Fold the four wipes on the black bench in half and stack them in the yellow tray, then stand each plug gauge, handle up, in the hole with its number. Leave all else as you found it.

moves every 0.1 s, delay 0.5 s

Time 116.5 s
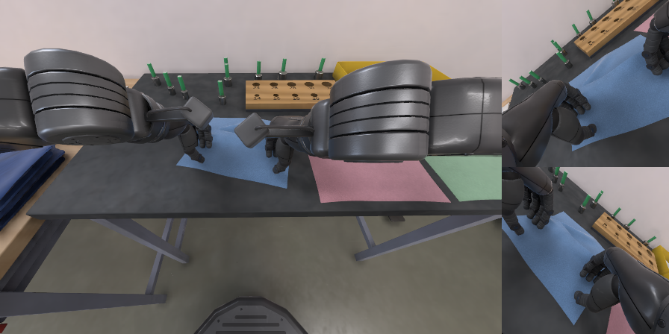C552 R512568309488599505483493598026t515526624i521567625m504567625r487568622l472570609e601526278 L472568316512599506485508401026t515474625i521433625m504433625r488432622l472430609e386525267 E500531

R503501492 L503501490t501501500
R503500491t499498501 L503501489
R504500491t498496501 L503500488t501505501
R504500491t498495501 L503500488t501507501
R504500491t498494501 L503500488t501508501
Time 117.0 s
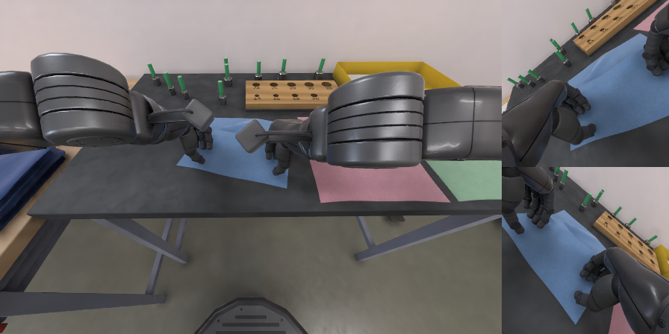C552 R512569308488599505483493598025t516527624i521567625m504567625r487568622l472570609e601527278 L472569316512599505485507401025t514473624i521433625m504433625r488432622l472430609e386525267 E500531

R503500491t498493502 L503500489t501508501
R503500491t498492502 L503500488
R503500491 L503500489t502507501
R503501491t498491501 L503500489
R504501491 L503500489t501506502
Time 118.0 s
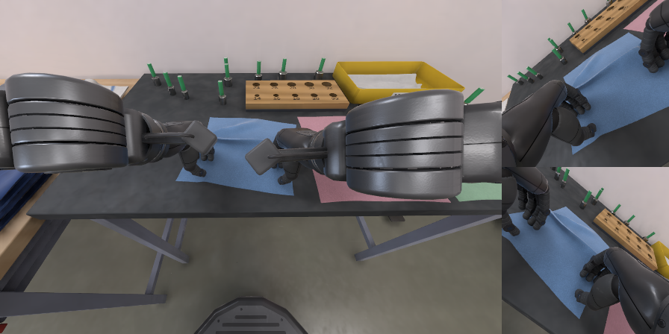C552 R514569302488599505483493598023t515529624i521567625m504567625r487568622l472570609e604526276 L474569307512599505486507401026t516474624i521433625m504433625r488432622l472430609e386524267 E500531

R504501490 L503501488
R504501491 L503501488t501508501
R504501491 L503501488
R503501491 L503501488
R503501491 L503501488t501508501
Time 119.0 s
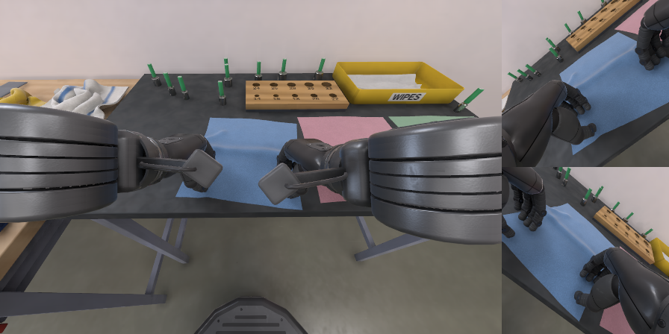C552 R517569295488599505483493598026t515526624i521567625m504567625r487568622l472570609e606526274 L477569298512599505486507401025t515473624i521433625m504433625r488432622l472430609e388521267 E500531

R500491499t499497500 L501492498t500501500
R500491499t501505500 L500492499t499495499
R500492499t501507499 L500492499t499494499
R500494500t501506499 L500494500
R500495499 L500495500
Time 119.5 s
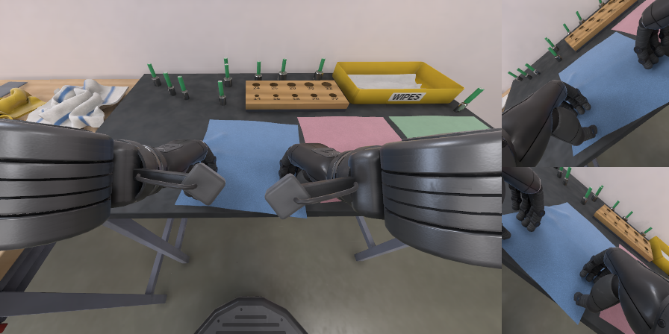C552 R518569292488599505483493598030t514522625i521567625m504567625r487568622l472570609e607525273 L477569294512599505485507401030t516478625i521433625m504433625r488432622l472430609e388520268 E500531

hold
R500498499 L500498499t500499500
hold
hold
R500499501t500494500i500506500m500506500r500506500l500506500 L500499501500500501500t500506500i500494500m500494500r500494500l500494500
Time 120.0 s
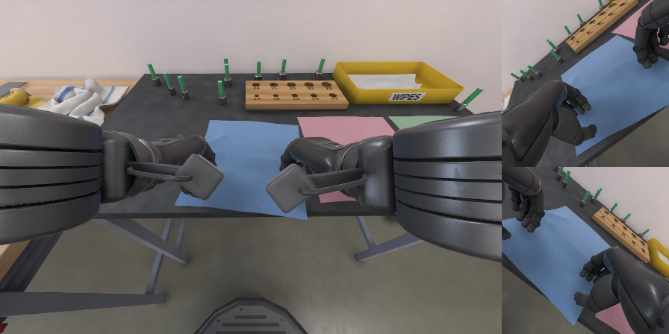C552 R518566292488599505483493598027t514525624i521567625m504567625r487568622l472570609e607524272 L477566294512599505485507401027t515475624i521433625m504433625r488432622l472430609e388519267 E500531

R501499503500500499500t500489500i500512500m500512500r500511500l501511500 L500499503500501501500t500511500i500489500m500488500r500489500l500489500
R501499505t500484500i500516500m500515500r500515500l500516500e500498499 L500499506500501501500t500516500i500484500m500485500r500485500l500484500
R501499506500501499500t500483500i500517500m500517500r500517500l500516499 L499499508500501501500t500517500i500483500m500483500r500483500l501486499
R501498507500502499500t500482500i500517500m500518500r500517500l500515497 L499499509500501501500t500518500i500483500m500483500r500484500l501488498
R501499508499502499500t501482500i500517500m500518500r500517500l500513495 L499499509500501501500t500517500i500483500m500482500r500485499l500488496
R501499508499501498500t501484498i500513499m500517499r500514500l500512494 L499499509500501502500t500517498i500487499m500483499r500486499l499488495
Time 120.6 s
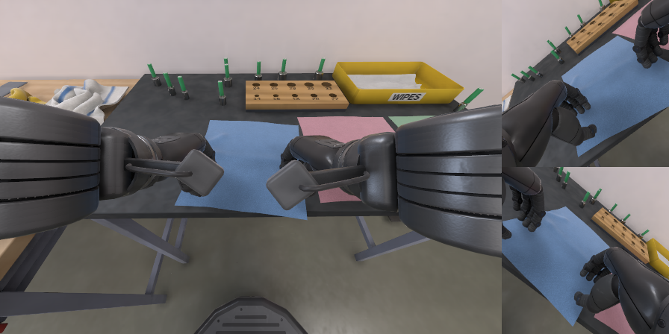C552 R518565293488599505483493598033t515523624i521571625m504570625r487571622l472573609e607524272 L477565295511599505485507401032t515477624i521429625m504429625r487429622l472426609e389518267 E500531

R501499508499501498500i500507499m500510500l500508496 L499498509500501502500i500493499l499491496e500498500
R502498507i500504499m500505500r500506500 L499498509499502502500i500495499m500495500r500494500l500494497
R502498508500502499500t500498500l500502499 L499498509r500496500l500497498
R501498508 L499498509500501501500
R500498508500502499500i500501500 L499499508500501501500
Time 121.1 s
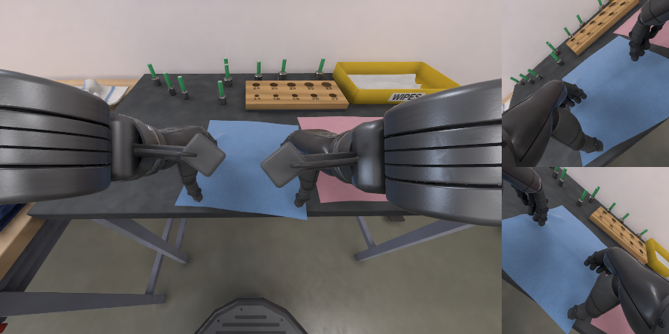C552 R518565297491600504485495599094t515492624i521601625m504601626r487601622l472600605e606523273 L477565300509599505483506402093t515507624i521399625m504399626r487401622l472401605e389519268 E500531

R501498507500501499500 L499499509
R501498507500501498500 L500499509499501501500l500500501
R501499508500501498500 L500498509500502502500
R501499508499502499500 L500498509
R502499508499502499500 L499498509500501501500l500499500
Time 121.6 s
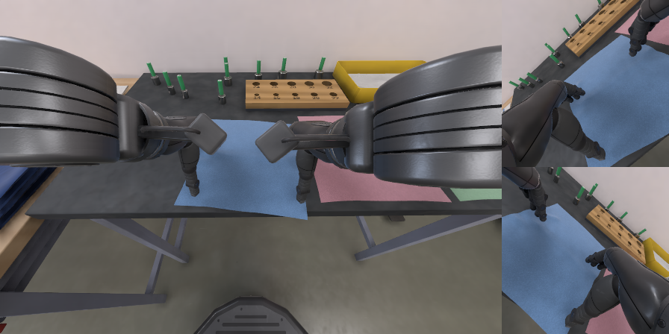C552 R519564300493600504487495599096t515487623i521605624m504606626r487607622l472604602e605523273 L476564304507600504481505402096t515512623i521394624m504394625r487393621l472396602e389519267 E500531

R502498507 L499499509500501501500
R501498507500501498500 L499499509500502502500
R501498508 L499498509
R501499508500502498500 L499498509499501501500
R501499508 L499498509499501501500
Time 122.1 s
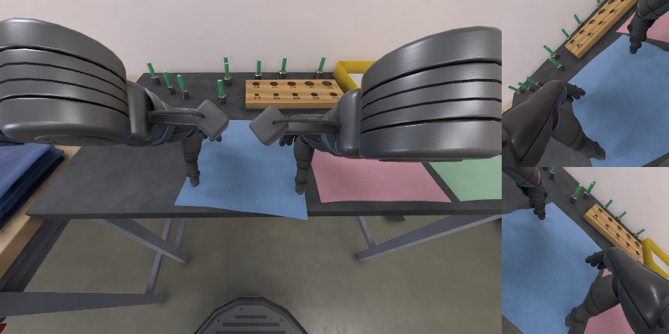C552 R520564304495600503489497599096t515488623i521604625m504606626r487607622l472604602e604523274 L476564308505600503479504402096t515512623i521394624m504394625r487393621l472397603e390519268 E500531

R501498507499502499500 L500498509
R501498507499501499500 L499498509500501502500
R501498507500501499500 L499498509500501502500
R501499507500501499500 L499499508500502502500e504498502
R501502505500501499500e498499501 L500502505
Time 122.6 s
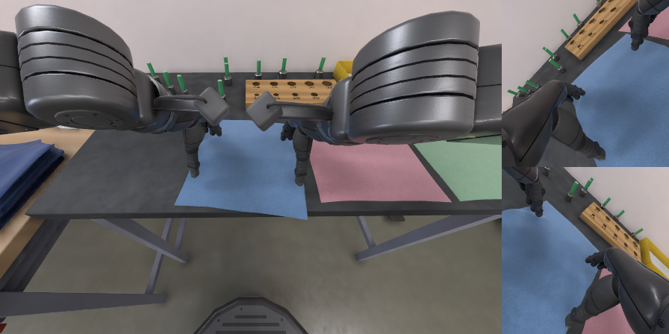C552 R520564309498600502492498600096t515488623i521604625m504606626r487607622l472604602e602522275 L475564313502600501476502403096t515512623i521394624m504394625r487393621l472396602e391520270 E500531

R500505502 L500504502
R500506499 L500506499
R500507498 L500507498
R501507499 L500507499
R500506500 L500506499
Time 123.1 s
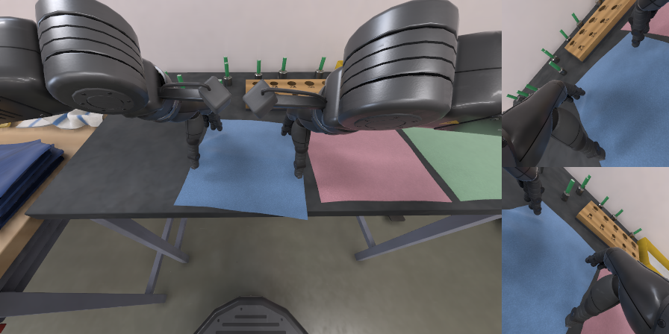C552 R521564312500600501494499600096t515488623i521604625m504606626r487607622l472604602e601522276 L475563318500600501474501404096t515512623i521394624m504394625r487393621l472396602e392519270 E500531

R500505499 L500505499
R500503499 L500503499
R500502499 L500502500
R500502499 L500502499
R500502499 L500502499
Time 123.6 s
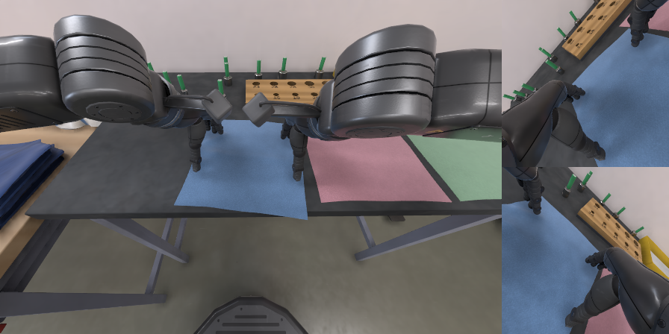C552 R521567313500600501494499600096t515488623i521604625m504606626r487607622l472604602e601523276 L475567318500600501474501404096t515512623i521394624m504394625r487393621l472396602e392521271 E500531

R500502499 L500501499
R500502499 L500501499
hold
L500501499
hold
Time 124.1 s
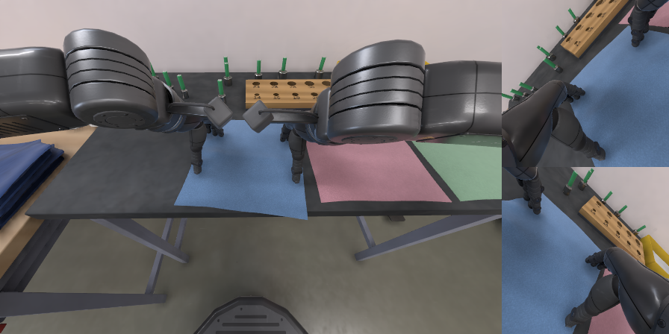C552 R521569313500600501494499600096t515488623i521604625m504606626r487607622l472604602e601524276 L475569318500600501474501404096t515512623i521394624m504394625r487393621l472396602e392522271 E500531

hold
Rt500505501i500497501m500495500r500495500l500497502 Lt500495501i500505501m500505500r500505500l500503502
Rm500498500r500493500l500496503 Lt500490503i500502501m500501500r500506500l500504502
Rt500511503i500493502m500495500r500492500l500494503 Lt500485503i500504501m500504500r500506500l500505503
Rt500514503i500493501m500494500 Lt500486502i500503501
Rm500495501r500497500 Lt500486502i500504501m500505501
Rt500509502m500497500l500501500 Lt500491501r500501500
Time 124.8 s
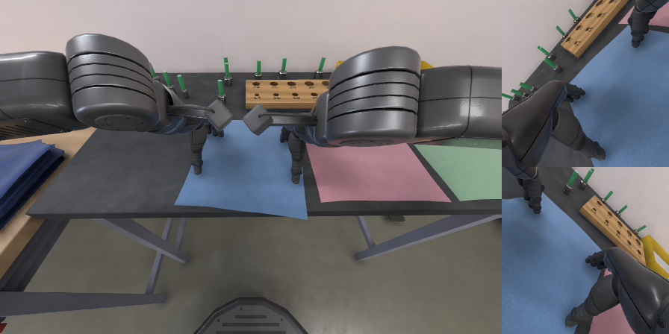C552 R521570313500600502494498600096t515488623i521604625m504606625r487606622l472604602e601525277 L475569318500600502474502404096t515512623i521394624m504394625r487394621l472396602e392522272 E500531

Rt500505501i500499499r500498500 Lt500495500i500501500r500501500
Rt500506501i500499499m500499500 Lt501492501i500501501l500501500
Ri500499499 Lt501491501i500502501m500504501r500502500
Rt500507501i500499499 Lm500504500l500501500
Ri500499499
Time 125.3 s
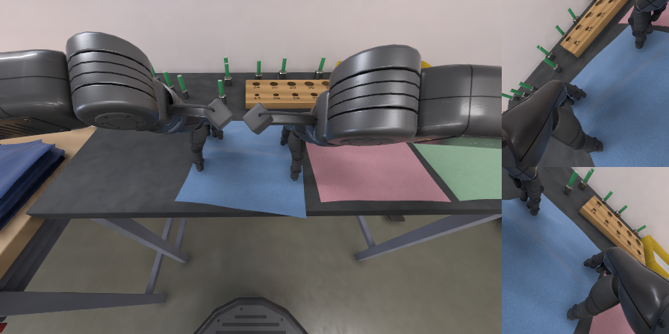C552 R521569313500600501494499600086t515497625i521596627m504600626r487597622l473595607e601525277 L475569318500600501474501404088t515502625i521400626m504396625r487401621l472401605e392522272 E500531

Ri500499499
Ri500500499
Ri500500499m500499500l500499500
Ri500500499
Ri500500499
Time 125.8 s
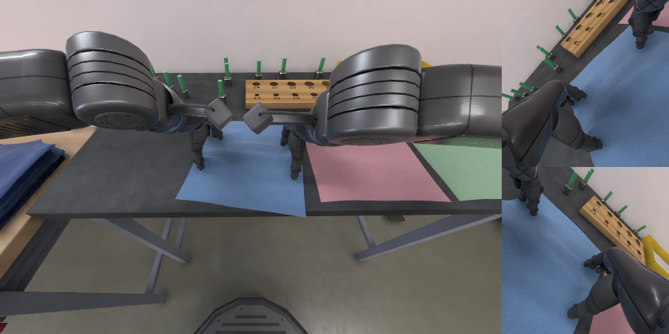C552 R521569313500600502494498600084t515498625i521594627m504599625r487596622l473597606e601525277 L475569318500600501474501404084t515499625i521402627m504399625r487403621l472403605e392522272 E500531

Ri500500499
Ri500500499
Ri500500499
Ri500500499
Rt500508501i500499499 Lt501491500i500503500
Rt500510501i500497499m500499500 Lt501488501i500504501m500502501
L500501500t501488500i500505501m500503500r500501500l500500501
Rt501510501m500498500r500499500 Lt501488500m500504500r500502500l500501501
R501501500t501511501i500497500m500497500r500498500l500499501 Li500504500
Rr500497500l500498501 Lt501490500i500505500m500503500r500503500l500503501
Rt501511500i500497500m500498500 Lt501490499m500503500r500503500
Rr500498500 Li500504499r500503500l500502501
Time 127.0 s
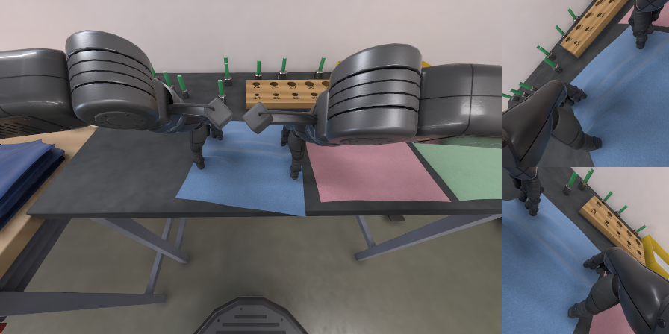C552 R521569313500600501494499600082t515499626i521594628m504598625r487596622l473596606e601525277 L475569318500600501474501404081t515497625i521403627m504400625r487403621l472403606e392522272 E500531

Rt500510500m500498500l500499501 Lt501490499i500504499m500503500r500503500l500502501
Rt500511500i500498500m500497500r500497500l500498501 Lt500490499i500506499m500505500r500505500l501505502
Ri500497500 Lt500489499i500506500m500507500r500506500l501506502
Rt500511500m500498500r500497500l500498501 Lt501489499i500506500m500507500r500506500l500506501
Rt501511500i500497500m500498500r500498500l500498501 Lt501489498i500506499m500508499r500506500l500506500
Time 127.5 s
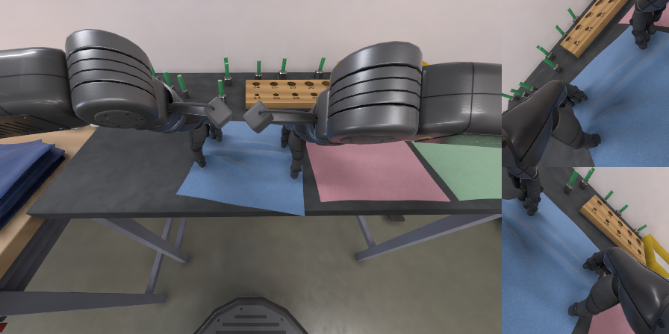C552 R521569313500600500494500600075t515502626i521589627m504595625r487593622l473594607e601525277 L475569318500600501474500404069t515491625i521408627m504405625r488406621l472406607e392522272 E500531

Ri500497500m500497500r500498500l500498501 L500501499t501491498i500507499m500507499r500506500l500505500
Ri500497499r500498500l500498501 Lt500492498i500508499m500507499r500506500l500505500
Rt501511499i500497499m500498500r500498500l500498500 Lt500494499i500509499m500506500r500506500l500505500
Rt501511499i500497499m500498499r500497500l500497500 Lt500498500i500507499r500505500l500505500
Rt501513499i500496500m500496500r500496500l500496500 Li500505500m500503501r500505500l500505500
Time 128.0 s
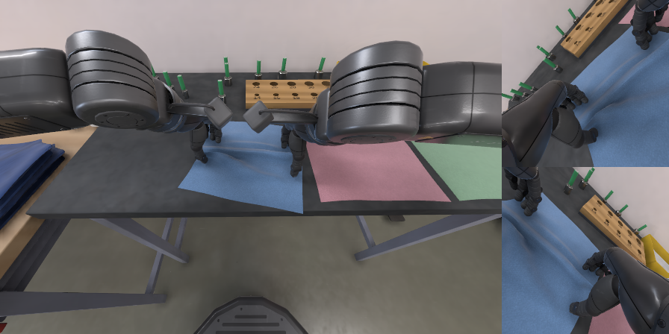C552 R521569313500600500494500600068t515506625i521586627m504591625r488589622l473591608e601525277 L475569318500600501474501404050t515479624i521416626m504412625r488415621l473414610e392522272 E500531

Rt501513498i500494499m500493499r500493500l500494500 Lt500502501i500502500r500504500l500504500
Rt501514498i500493499m500493500r500493500l500494500 Lt499502501r500503500l500503500
Rt501513498i500493499m500493499r500493500l500494500 Lt499503501m500503500r500502500l500502500
R500501500t500511499i500494500m500494500r500493500l500494500 Lt500503501r500502500
Rt499494501i500504501m500498501r500501500l500501500 Lt500503501i500499501l500501500
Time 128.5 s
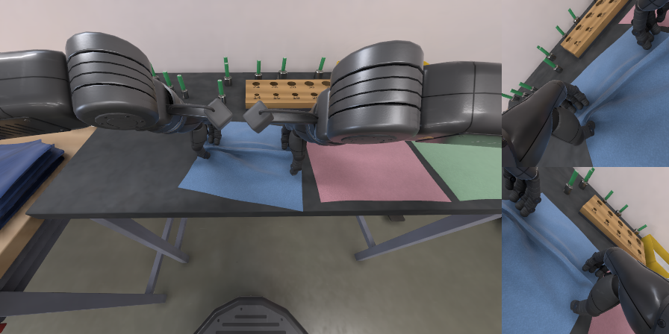C552 R521569313500600500494500600060t515510625i521582626m504588625r488586622l473587609e601525277 L475569318500600501474501404031t516469622i521424625m504422624r488423621l473421609e392522272 E500531

Rt499491501 Lt500503501
Rt499490501
Rt499490501r500501500 Lr500501500l500501500
Rt499490501
Rt499490501 Ll500501500
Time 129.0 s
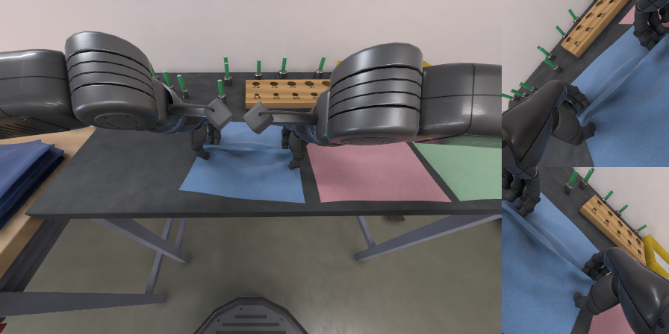C552 R521569313500600501494499600037t516523623i521572625m504578624r488576622l473578609e601525277 L475569318500600501474501404033t515472623i521426625m505422625r488428621l473426609e392522272 E500531

Rt499490501 Ll500501500
hold
Rt500491500
hold
L500501499499500500500
R500501498 L500500499497500500500
Rt500494500
hold
R500499499t500496500 L500499499500500500500t500508500m499500500r500494500l500494500
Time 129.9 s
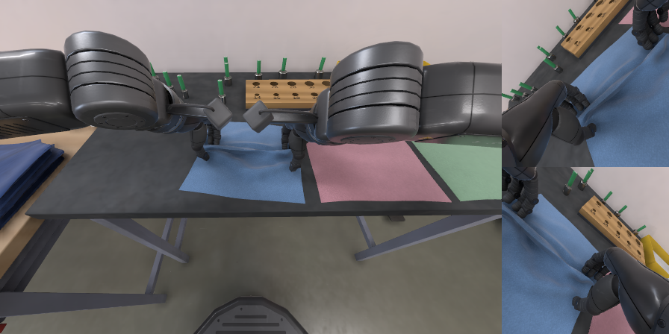C552 R521569313500600501494499600047t515516625i521578626m504578626r488578622l473580609e601525277 L475569318500600501474501404033t515473624i521425625m505424625r488430621l472428609e392522271 E500531

Lt500509500i500497500m499498500r500492500l500492500
Rt500497500
Rt501500500 Li500497500m500498500
Rt500501500 Li500497500
Rt500502500
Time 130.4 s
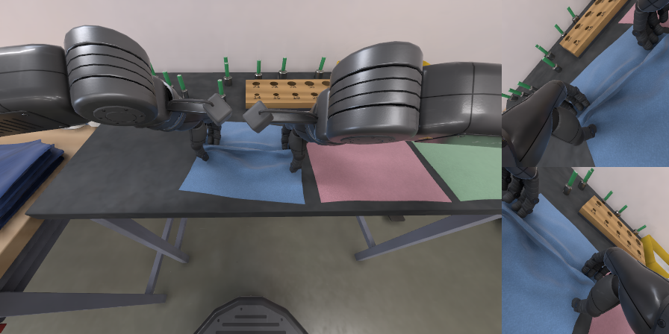C552 R521569313500600501494499600049t515513624i521578626m504578626r488578622l473580609e601525277 L475569318500600499474499404035t515475624i521425625m505424625r488430621l472428609e392522272 E500531

Rt500504500
Rt500504500 Li500501500
hold
Rt500502500
Rt500502500
R500498500499500500500 L500498499
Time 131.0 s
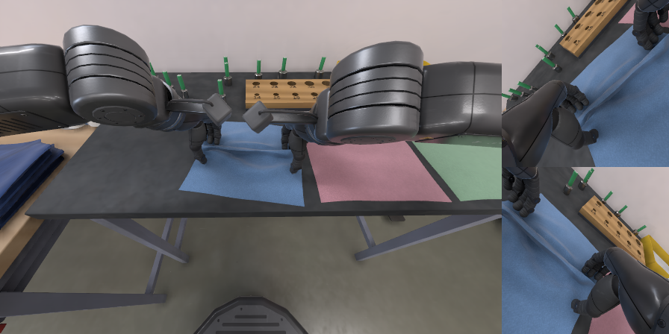C552 R521569313500600501494499600051t515512624i521578626m504578626r488578622l473580609e601524277 L475569318500600499474499404047t515484624i521421625m504422625r488422621l472420609e392522271 E500531

R500496500497501500500 L500497499499500501500
R500495501 L501496502
R501497502 L501497506
R501500503 L501499506
L500501503
R500502500 L500502500
R500503499 L500502499
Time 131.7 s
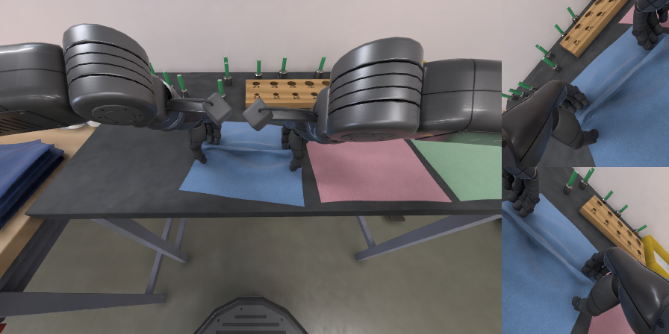C552 R521569313500600500494500600047t515516624i521578626m504578626r488578622l473580609e601524277 L475568318500600499474499404046t515484624i521422625m504422625r488422621l472420609e392522272 E500531

hold
R500501499 L500501499
Ri500499500m500499500r500499500
Rt500505500i500495500m500495500r500495500l500496500 Lt500495500i500505500m500505500r500504500l500504500
hold
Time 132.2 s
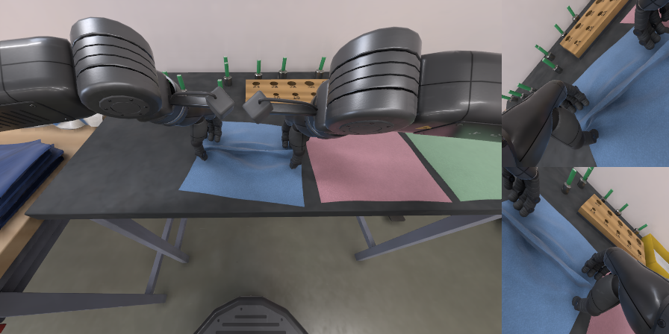C552 R521568314500600499495501600047t515516624i521578626m504578626r488578622l473580609e601524277 L475568320499600498474498404046t515484624i521422625m504422625r488422621l472420609e393522272 E500531

Rt500505500i500495500m500495500r500494500l500496500 Li500505500m500505500r500505500l500504500
Rt500504500i500495500m500494500r500494500l500496500 Lt500496500i500505500m500505500r500504500l500504500
Rt500504500i500495500r500494500l500496500 Li500506500m500504500r500504500l500505500
Rt500504500i500494500m500499500r500494500l500496500 Lt500497500m500505500r500504500l500505500
Rt500504500i500494500r500494500l500495500 L500501498t500496500i500501499m500505500r500504500l500505500
Rt500505500i500494500r500494500l500495500 Lm500505500r500504500l500505500
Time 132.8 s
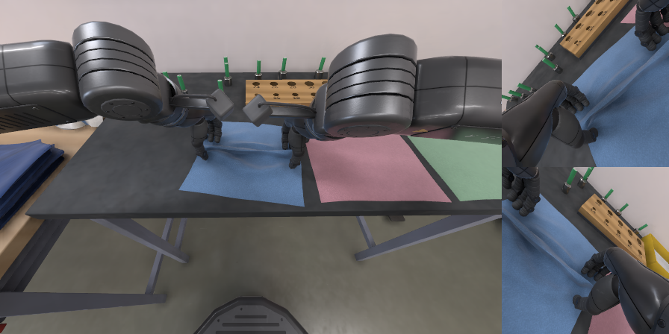C552 R521569314500600499495501600041t515519624i521574626m504576626r488575622l473577609e601525277 L475569320499600499474499404041t515480624i521423626m504426625r488425621l472423609e393523272 E500531

Rt500505500i500494500r500494500l500495500 Lt500496500m500505500r500504500l500505500
Rt500505500i500492500r500494500l500495500 Lt500496500i500500501m500505500r500504500l500506500
Rt500504500i500497499r500494500l500495500 Lt500496500m500505500r500504500l500506500
Rt500505500r500494499l500494500 Lt500496500m500505500r500504500l500506500
Rt500505500r500494499l500494500 Lt500496500i500500499m500505500r500504500l501506500
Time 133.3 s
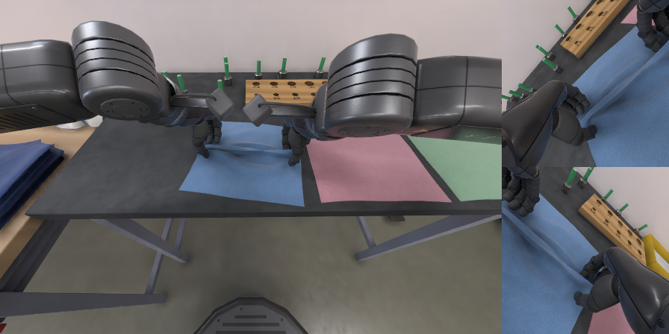C552 R521569314500600499495501600030t515526625i521566626m504575626r488564622l472570609e601525277 L475569320500600499474499404031t515475624i521424625m504434625r488432621l472431609e393523272 E500531

Rt500505500r500494500l500494500 Lt500496500m500505500r500504500l501506500
Rt500505500l500494500 Lt500496500m500505500r500504500l500506500
Rt500505500r500495500l500494500 Lt499496500m500506500r500504500l500506500
Rt500505500l500494500 Lt499495500m500501500r500504500l500506500
Rt500506500l501494500 Lt500495500r500504500
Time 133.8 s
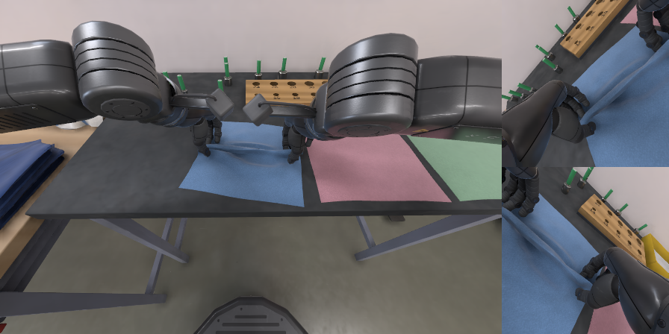C552 R521569314500600499495501600022t515533625i521564626m504574626r488556622l472563609e601525277 L475569320500600499474499404022t515470624i521424626m504441625r488437621l472439609e393523273 E500531

Rt500508499 Lt500495500r500504500
Lt500495500i500499501r500504500
Rt500505498i500498499m500499499r500511500l499506500 Lt500494500r500505500
Rt500507497i500496499m500497499r500515500l500515500 Lt500493499r500505500
Rt501509496i500494498m500496499 Lr500504500
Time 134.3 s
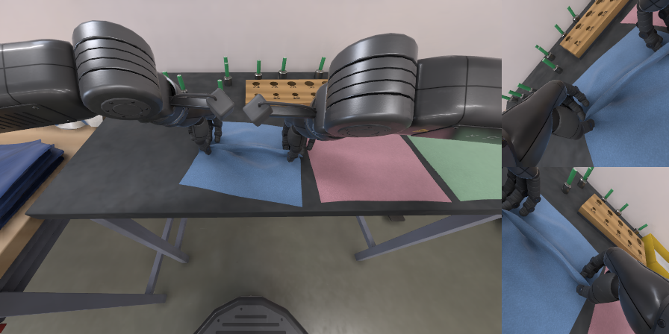C552 R521569314500600499495501600016t515538625i521564626m504575626r487548622l472553610e601525277 L475569320499600499474498404014t515464625i521424625m504446626r488444621l472449610e393522273 E500531

Rt501509497 Lt499498498i500502499m500502499r500490500l499492500
Lt500494497i500505499m500503498l500488500
Lt500490496i500507499m501504498
hold
hold
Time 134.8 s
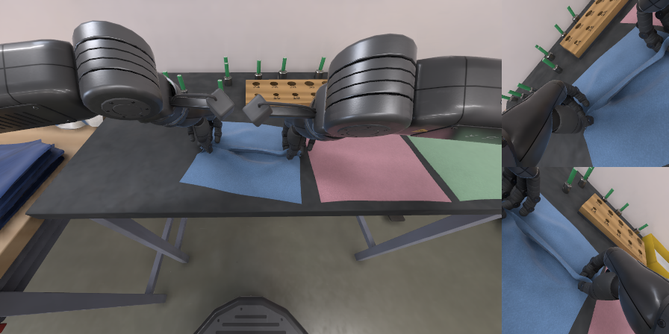C552 R521569314500600499495501600007t515546624i521562625m504574625r487556621l472556610e601525277 L475569320499600498474498404008t516457625i521424626m504445626r488451622l472451610e393523273 E500531

Ri500494499
hold
hold
hold
R500499499 L500499499
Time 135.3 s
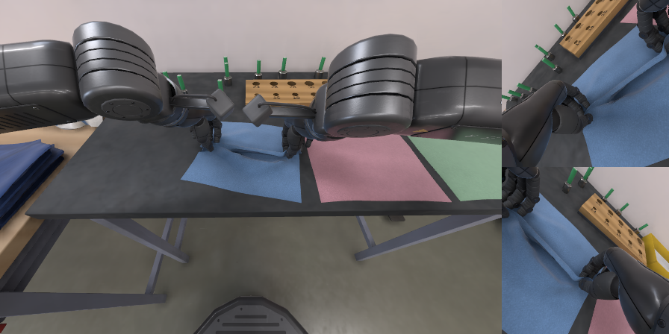C552 R521569314500600499495501600003t516548623i521562625m504570624r487562622l473564610e601525277 L475569320499600498474498404002t516454623i521429625m504444625r488441622l472439610e393523273 E500531

R500498499 L500498499
R500496499 L501497499500499499500
R500495499 L501495499501499499500
R500494499 L500494499m500505498
R500494499 L500494499
R500493500501499500500 L500495499501500500500
R500493500 L500494499
R500491501501499501500 L500492499501500499500
R500489501 L499489499501499499500
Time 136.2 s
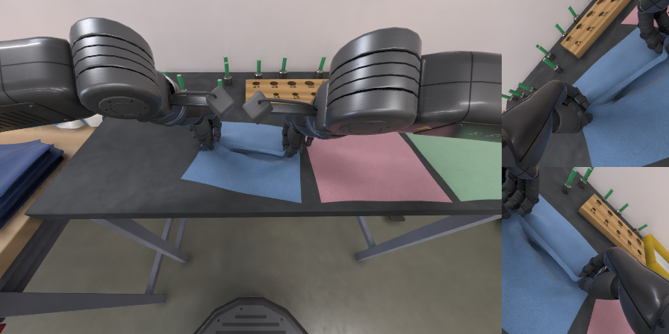C552 R521568314500600498495502600003t516548623i521562625m504570624r487562622l473564610e601524277 L475568320500600499474499403001t517453623i521430625m504444626r488441622l472439610e393522272 E500531

R501488502501499502500 L499488500
R501488501 L499487500500499499500
R501488502501499501500 L500488500500499498500
R500488502500499501500 L500488499
R500487502501499502500 L499488500500498498500
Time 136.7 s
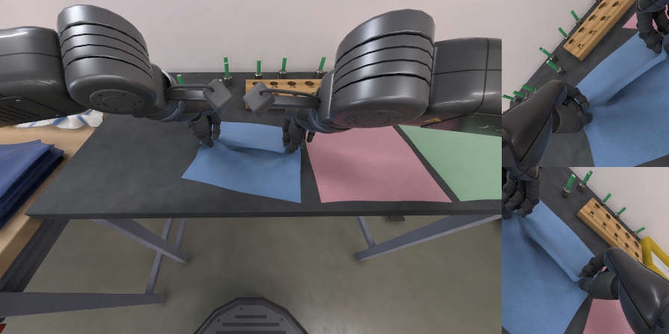C552 R521565314499600499493500600003t516548623i521562625m504570624r487562622l473564610e601523276 L475565320501600500474500403001t517453623i521430625m504444626r488441622l472439610e392521272 E500531

R501488502501499502500 L499487500
R501489501 L500489500500499499500e500495498
R501493501500499501500 L500492499501500499500e501495498
R500495500
L500498499
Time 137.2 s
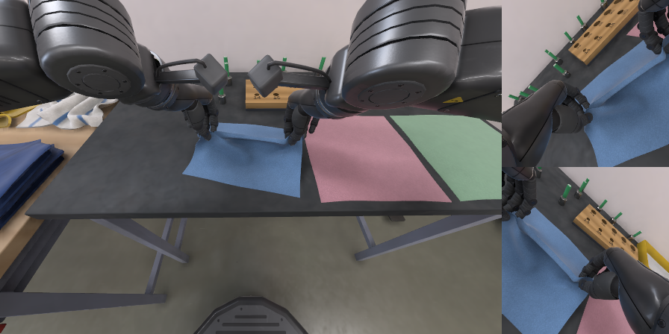C552 R521560316497600500492500600003t516548623i521562625m504570624r487562622l473564610e602522275 L475560320503600500476501403001t517453623i521430625m504444626r488441622l472439610e392520271 E500531

hold
hold
hold
R500495499 L500495499500499500500
R500491500500499500500 L500491498
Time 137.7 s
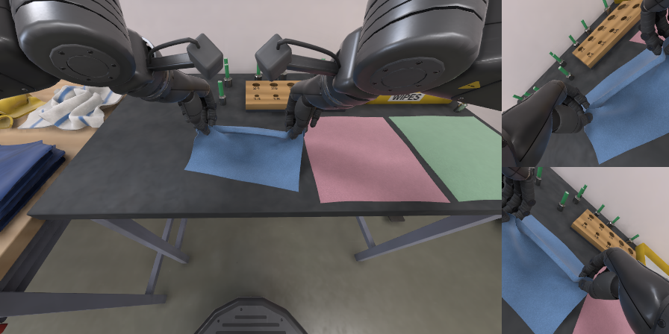C552 R521557317495600501490499600003t516548623i521562625m504570624r487562622l473564610e603522275 L475557321505600501477502403001t517453623i521430625m504444626r488441622l472439610e392519270 E500531

R500485502500498500500 L500485498500498500500
R500483503500497500500 L499482498500497500500
R500481503501497500500 L499480499500497500500
R500480503 L499480499500497500500
R500479503501498500500 L500480499500498500500
R500479504500498500500 L500479498500497500500
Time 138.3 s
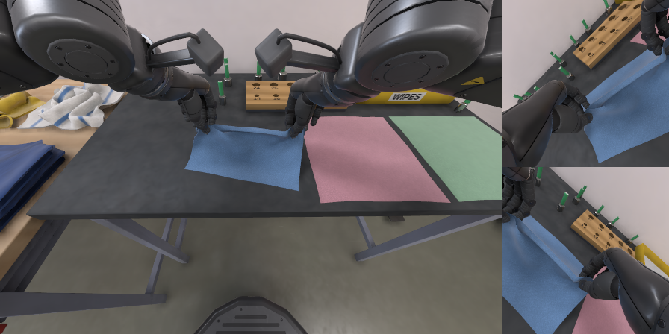C552 R521555317495600501490499600003t516548623i521562625m504570624r487562622l473564610e602521275 L475555321505600501478502402001t517453623i521430625m504444626r488441622l472439610e392518270 E500531

R500480504500497500500 L500480498
R500480503500497500500 L500480499500497500500
R500478503502498500500 L499478501501498500500e504490497
R500476504 L499476503502499500500e503490496
R500475504503500501500e494489498 L499474504503500500500
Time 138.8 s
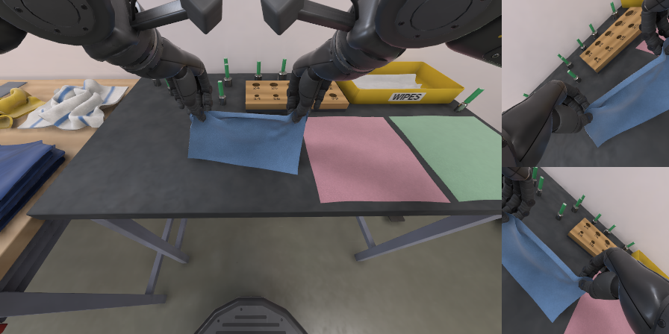C552 R521546319495600502486498599003t516548623i521562625m504570624r487562622l473564610e601518274 L474546320505600501483502402001t517453623i521430625m504444626r488441622l472439610e394513269 E500531

R500475504503500501500 L500475504503500500500
R500475504503500501500 L500474504503500499500
R500475504503500501500 L500475504503500499500
R500475504503500500500 L499475505503500499500
R500475504503500500500 L500475504503500500500
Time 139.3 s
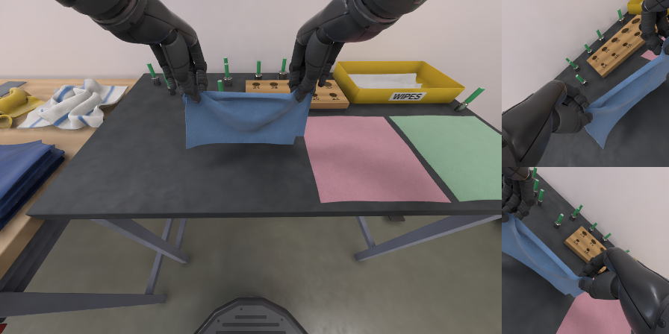C552 R521537321495600502483497598003t516548623i521562625m504570624r487562622l473564610e599515274 L474537321505600502486503401001t517453623i521430625m504444626r488441622l472439610e396509268 E500531

R500479503 L500479503
R500484502502500500500 L500484502502500500500
R500491501
hold
L500499499
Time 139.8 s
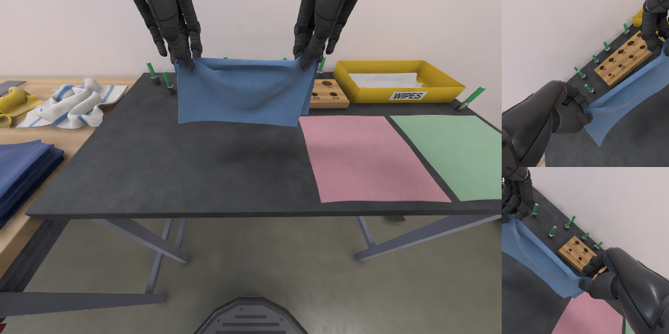C552 R521525324494600507483492598003t516548623i521562625m504570624r487562622l473564610e597510272 L474525323506600507486508401001t517453623i521430625m504444626r488441622l472439610e398505267 E500531

hold
hold
hold
E500498
E500484
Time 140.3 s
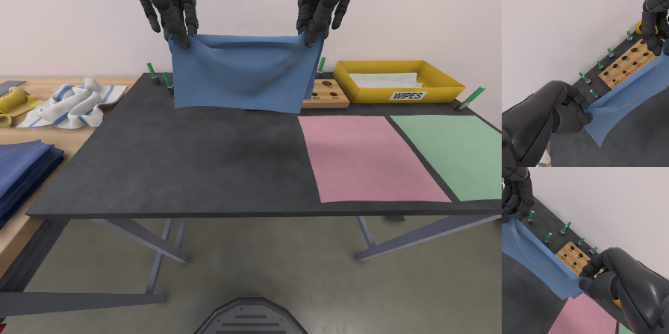C552 R521518325494599509483490598003t516548623i521562625m504570624r487562622l473564610e595507272 L474518325506599509486510402001t517453623i521430625m504444626r488441622l472439610e400503267 E500531

E500467
E500457
E500466
hold
hold
hold
